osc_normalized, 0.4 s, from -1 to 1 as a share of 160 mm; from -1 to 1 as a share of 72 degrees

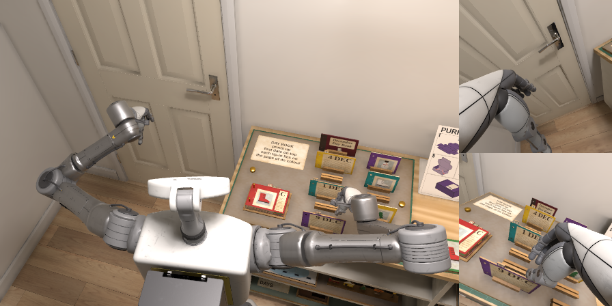R 372 -428 185, 0 27 -96, 99 -16 -4, 17, tips 16 34 134, 25 67 135, 7 67 135, -11 67 132. L 584 335 291, 0 0 -100, -100 0 0, 104, tips 9 10 133, 25 -112 135, 7 -113 135, -11 -113 131. Base. Camera -467 -243 1523, 61 14 -78, 15 -99 -6

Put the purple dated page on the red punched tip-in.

[-0.047, -0.028, -0.282, 0.003, -0.029, 0.006, 0.68, 0.000, 0.000, 0.000, 0.000, 0.000, 0.000, 0.000, 0.000, 0.000, 0.000, 0.000, 0.000, 0.000, 0.000, 0.000, 0.000, 0.000, 0.000, -1.00, 0.000, 0.000, 0.000, 0.000, 0.000, 0.000, 0.000, 0.000, 0.000, 0.000, 0.000, 0.000, 0.000, 0.000, 0.000]
